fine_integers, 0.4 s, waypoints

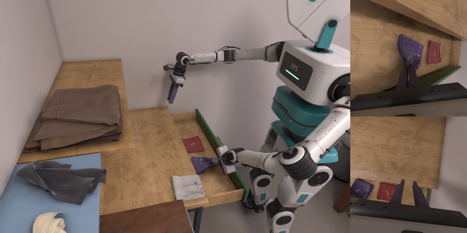R 624 -345 914, 25 4 -97, 14 -99 0, 29. L 420 -15 694, 19 -58 -79, 25 -76 61, 4. Base. Camera 736 825 1575, -10 -83 -55, -99 10 3
62449,-34472,91435,-30891,-2248,-4007,2899,42021,-1458,69433,24630,3920,1372,439,0,0,0

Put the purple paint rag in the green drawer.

62463,-34484,91350,-30877,-2229,-4044,2899,42063,-1060,69033,24628,3918,1393,21,43,-1,0
